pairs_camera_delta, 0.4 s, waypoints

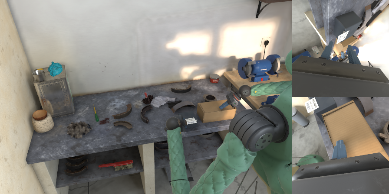R 570 79 1790, -68 58 44, 4 -57 82, 0. L 264 181 1626, 47 7 88, -18 -97 17, 44. Base. Camera 1209, -4 -82 -57

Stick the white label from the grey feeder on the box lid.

R: position x=+36 y=-49 z=+15 rotation rx=+0.3 ry=-5.0 rz=-3.9 | L: position x=+16 y=+8 z=+28 rotation rx=+12.6 ry=-1.9 rz=+2.2 grip=-1 | base forward=+0 left=+0 turn_left=+0.0
